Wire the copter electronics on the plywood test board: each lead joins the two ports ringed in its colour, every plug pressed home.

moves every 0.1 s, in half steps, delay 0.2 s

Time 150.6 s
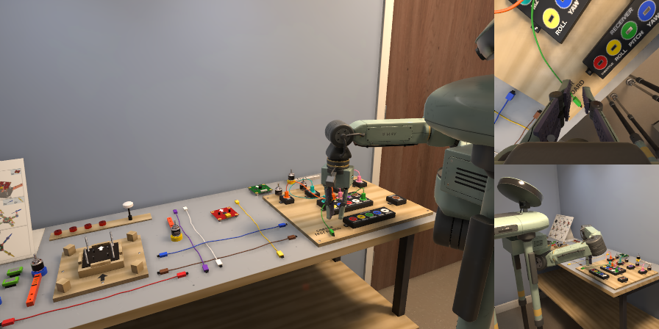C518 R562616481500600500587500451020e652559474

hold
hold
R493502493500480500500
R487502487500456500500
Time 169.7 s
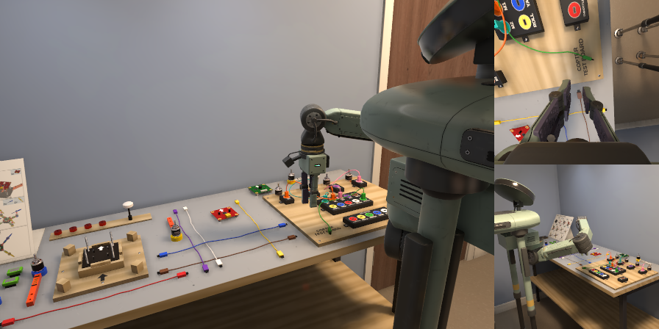C518 R544602479500600500537500407021e631559458

R538512508500400500500e529506478
R536550507501410498500e531514477
R530576505500424500500e531538485
R519570503500446500500e520542494
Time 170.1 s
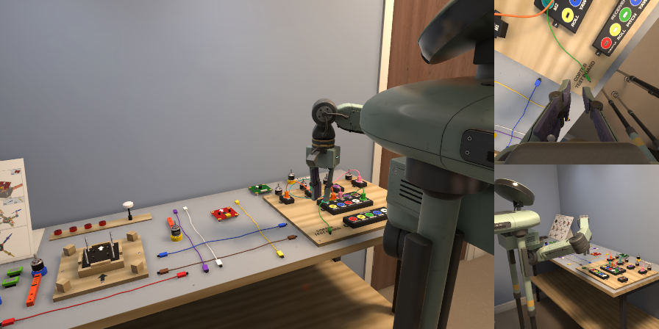C518 R552602480500600500589500454021e638560453

R511548502500466500500
R506526502500482500500
R504514501500490500500
R503508499
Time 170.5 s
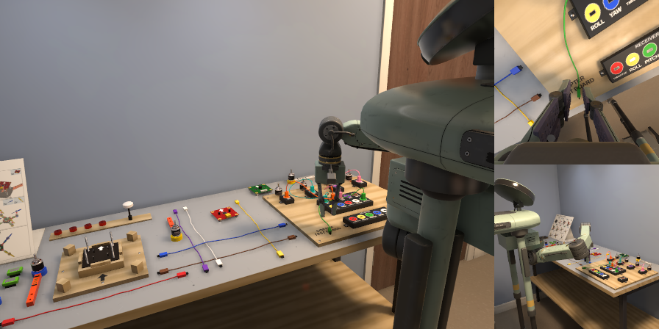C518 R556614481500600500599500487021e641567452

hold
hold
hold
hold
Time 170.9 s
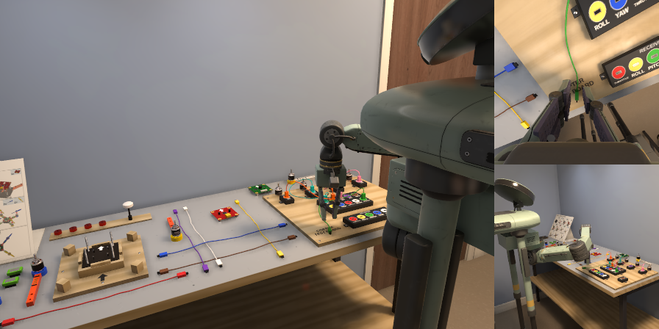C518 R556616481500600500599500490021e641568452

hold
R498506489500498500517
R497514479
R499522483
R500528493
R500530500
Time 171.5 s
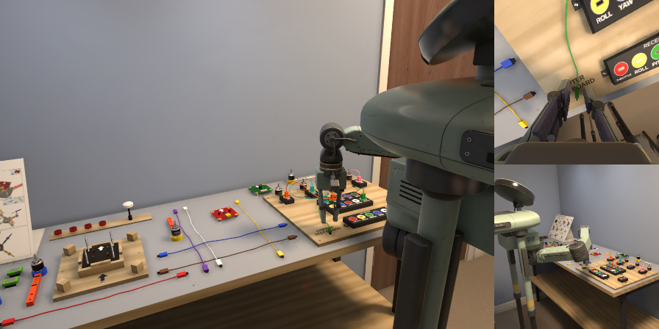C518 R556618478500600500600500491032e642569452

R500530500
R500522500
R501514498
R500506500
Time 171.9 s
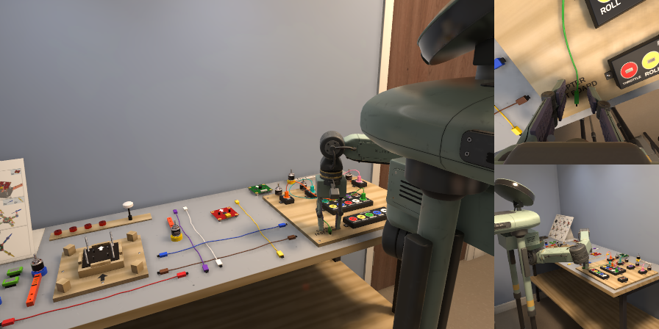C518 R556624478500600500600500490038e642572452

hold
hold
R500500500500500500491
hold
hold
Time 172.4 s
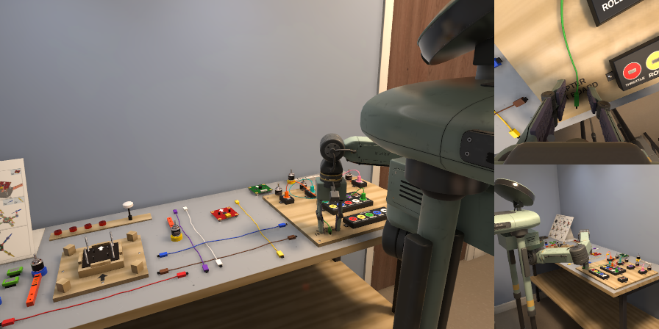C518 R556625478500600500600500490038e642572452

hold
R500500500500500500492
hold
hold
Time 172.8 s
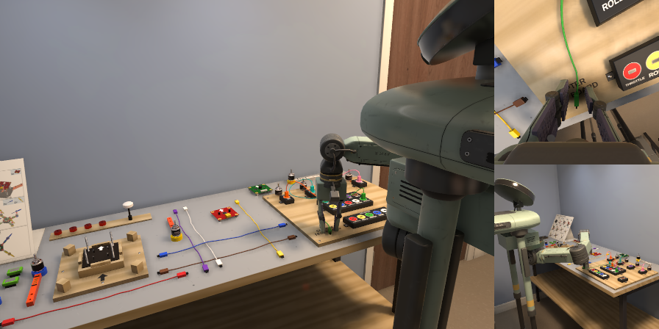C518 R556625478500600500600500490025e642572452

hold
R500500500500500500488
hold
hold
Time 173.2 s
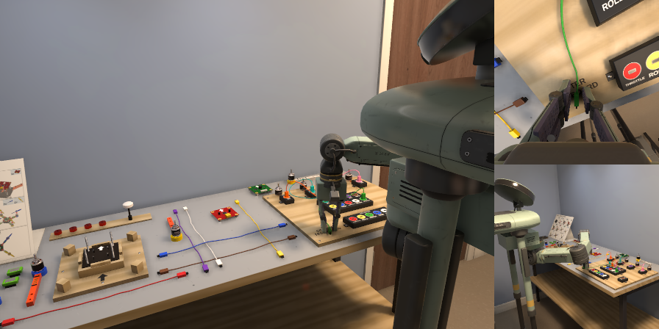C518 R556625478500600500600500490020e642572452

hold
R500500500500500500497
hold
hold
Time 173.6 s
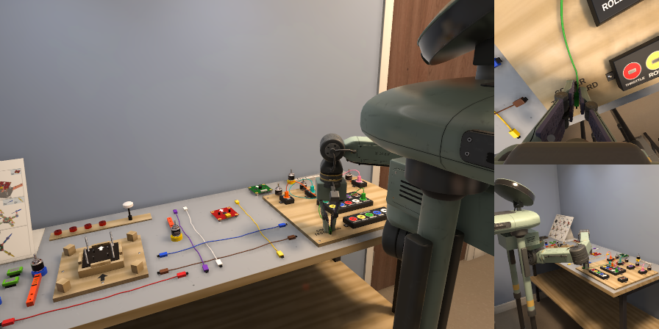C518 R556625478500600500600500490008e642572452

R500484500
R500462500503498499500
R506430506507494500500
R513408516516488501500
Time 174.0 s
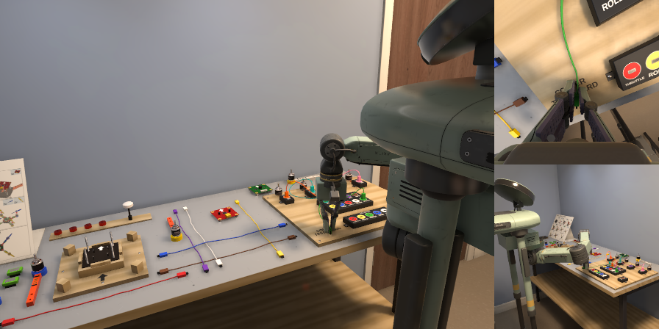C518 R556623478500600500600500491007e642570452

R528398535536474504500
R543412552553462506500
R554448567566454509500
R557492570567454510500
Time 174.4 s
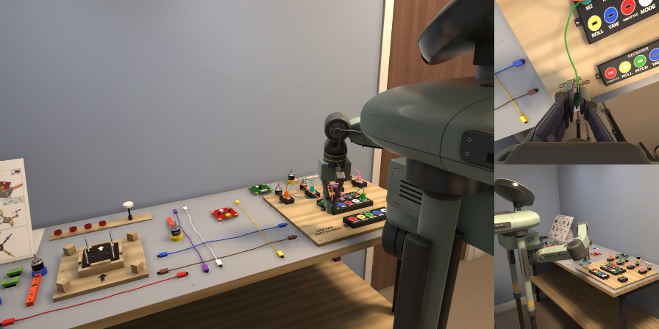C518 R560605483497598518600502504007e648565444

R547536559554462509500
R533562541539474506500
R518564524522486503500
R508548510511494502500
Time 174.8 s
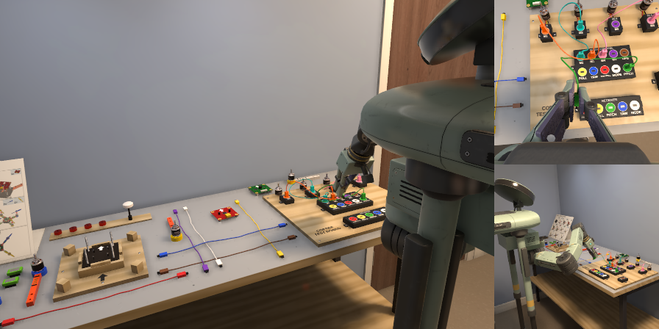C518 R570605495480583552594501533007e661587427

R503526502
R500510500
hold
hold
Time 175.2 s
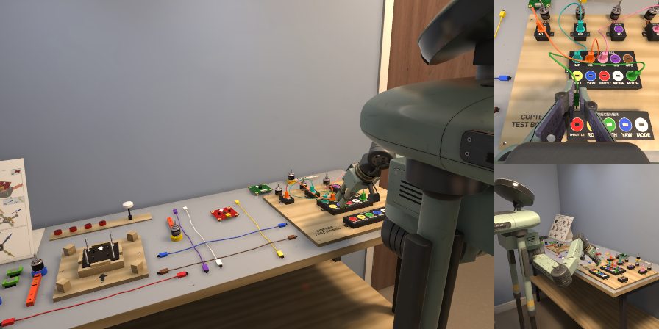C518 R572613497477579557593500537007e662593423

hold
hold
R503500499
hold
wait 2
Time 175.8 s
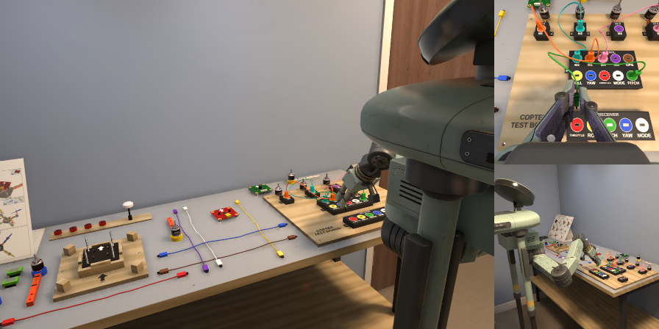C518 R572613498477579557593500537007e662594423

R499524502
R498546503
R499546502
R501530498
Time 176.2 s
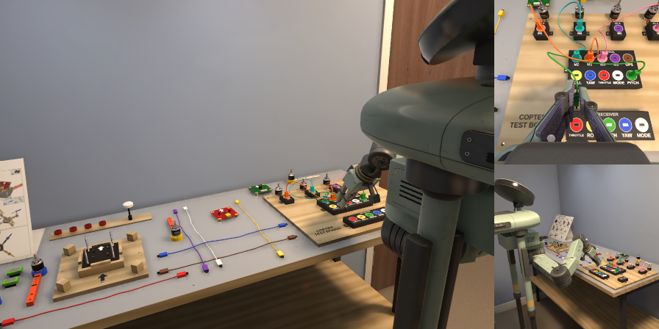C518 R572616498477579557593500537007e662596422

R503508492
R504490491
R506480487497500498500
R506482487489500495500
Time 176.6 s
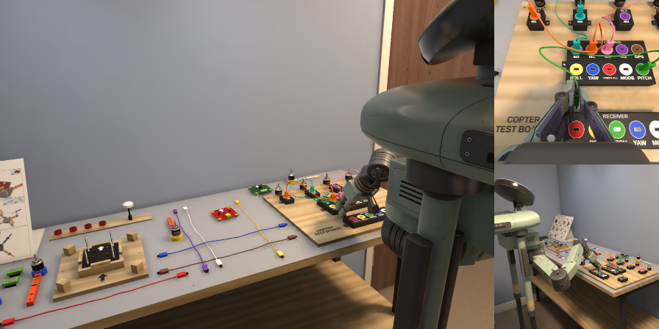C518 R572621497477579557593500537007e663598420

R505490489468500486500
R504498491449500479500
R503502492434500473500
R502504494430500471500e436428606
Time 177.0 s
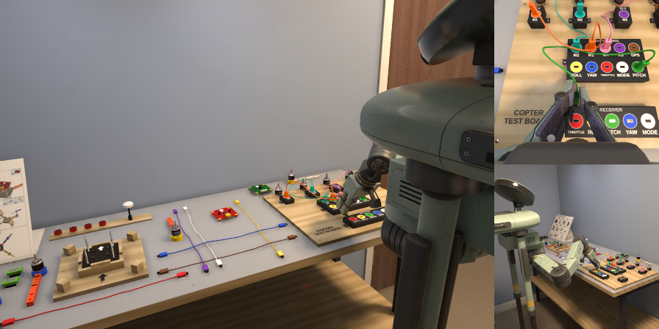C518 R573618496482587546593500537008e660587429

R501504496443500477500
R502504494460500484500e457454551
R503502492479498491500e478456519
R502498494e491464503
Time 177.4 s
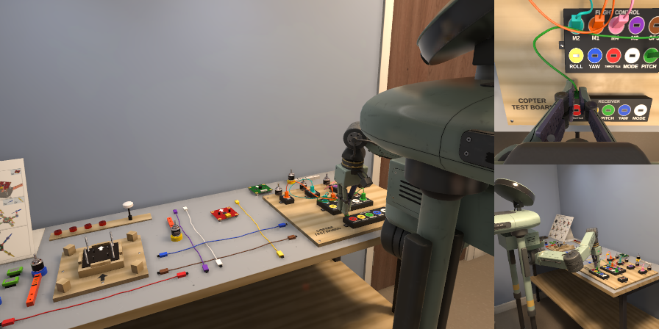C518 R573619496497600507593501537007e649575445

R501488496497500498500e496476499
R499476497
R498464499
R502460501498502499500
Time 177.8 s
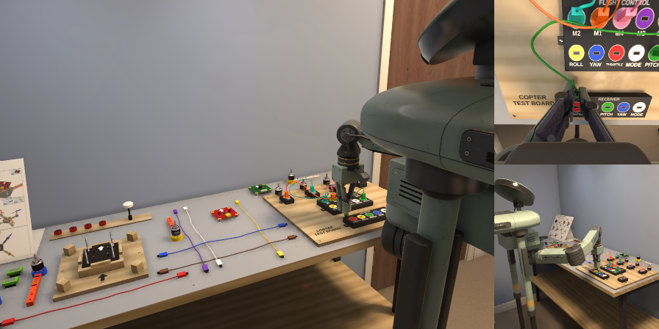C518 R573617495500600501593500537007e648570445

R507460500498520499500
R517462499500540500500
R525470498500564500500
R533480497500582500500
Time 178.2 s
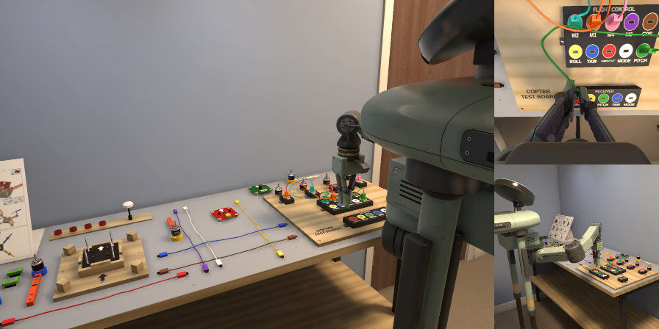C518 R574610495500600500596500529007e647565444

R535486497500590500500
R537488498500592500500
R540494497499592502500e516468458
R545502496500592500500
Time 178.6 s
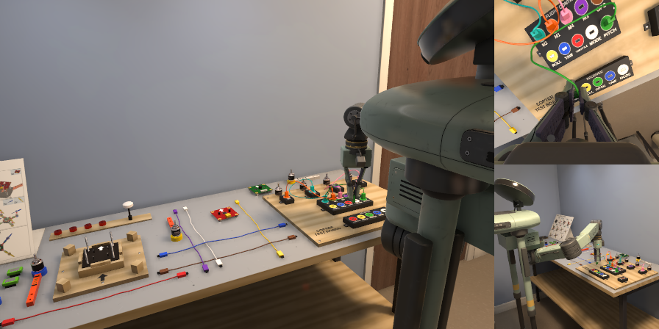C518 R581606494500600500596500472007e650559437

R551510495500592500500
R548514496500584500500
R537516498500562500500
R520514499500534500500
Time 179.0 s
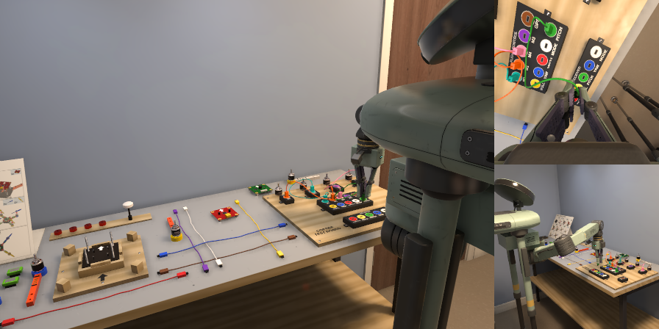C518 R590606494500600500560500420007e654554428

R507512500500516500500
R504508501500508500500
R503504499500504500500
hold
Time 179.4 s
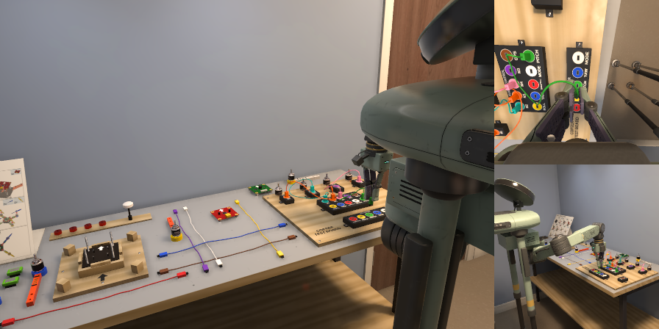C518 R594609493500600500538500408007e655553426

hold
hold
hold
R502510501504500486500e493496510
R503518499510500473500e490500520
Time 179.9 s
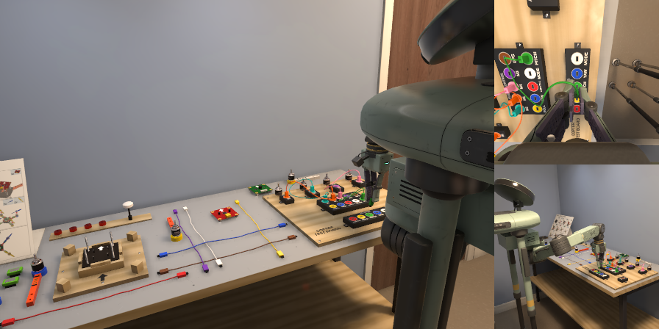C518 R594609493500600500537500407007e655553426

R501520498511500472500e487494520
R501514498510500478500e487490516
R501508498505500484500e489486510
R500504500
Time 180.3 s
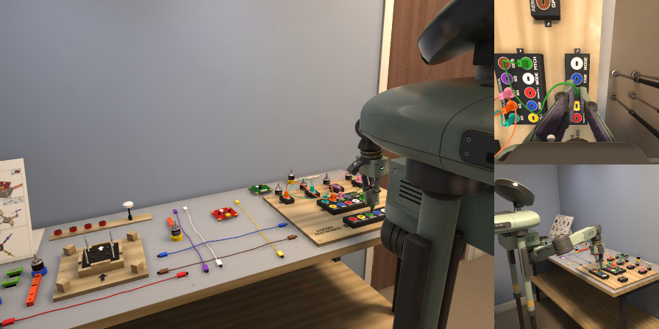C518 R595613493517598507537500407007e652552430

R500502500501500498500
hold
hold
hold
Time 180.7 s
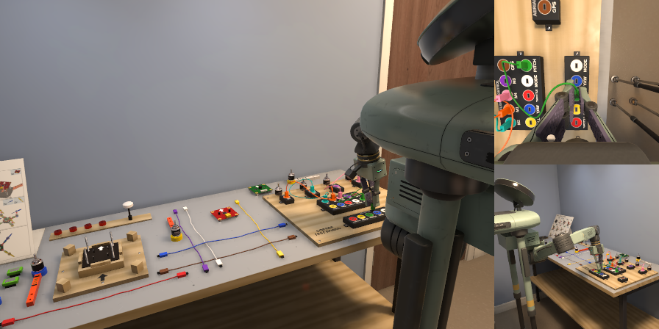C518 R595613493521598508537500407007e652551430

hold
R484502495501500496500
R472504489503500492500e488504526
R477506492e496520524
R494508498e503526514
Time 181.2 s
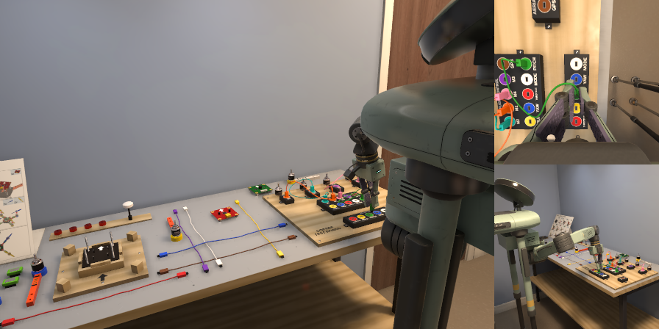C518 R591614492524597509537500407007e650551432

R503508502e505516503
R503508502e504510501
R502512501
R500516500
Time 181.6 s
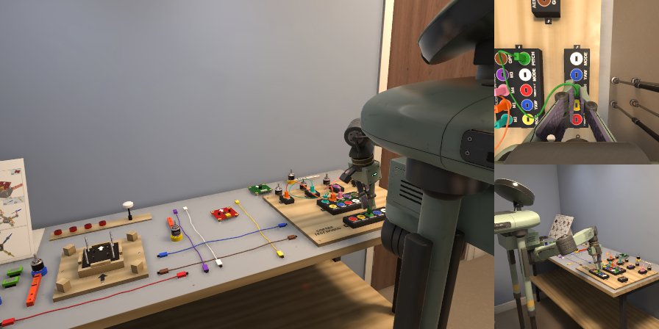C518 R592616492524597510537500407007e651555434

R498518499
R498520499
R500516500
hold
